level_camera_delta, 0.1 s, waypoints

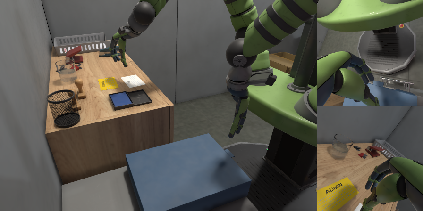R -170 313 924, -13 98 12, -72 -18 67, 44, tips 15 12 146, 23 70 144, 6 70 143. L 228 425 558, -20 92 -35, -46 -40 -79, 62, tips 16 -2 145, 23 -79 144, 6 -80 144. Camera 610, -1 51 86, 100 2 0

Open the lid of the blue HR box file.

R498513502501507501501t500499500i500500500m500500500 L504516505499515501499t500500500i500499500m500500500
